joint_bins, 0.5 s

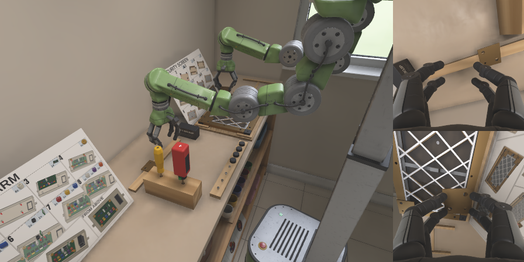R joints -9 7 71 27 48 -131 34, 573 -117 130, 0 0 -100, 92 39 0, 42, tips 18 -29 146, 18 29 146, -18 29 146, -18 -31 147. L joints 22 9 52 46 130 136 8, 539 382 92, 0 -1 -100, 15 99 -1, 55, tips 18 35 146, 18 -35 146, -18 -35 146, -18 36 147. Torso joints 783. Base. Camera -66 928 676, 52 -64 -56, -79 -61 -3

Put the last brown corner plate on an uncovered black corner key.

128 127 133 121 126 132 125 55 128 128 128 128 128 128 128 128 128 128 128 128 157 162 98 109 145 103 180 112 128 128 128 128 128 128 128 128 128 128 128 128 128 128 128 128
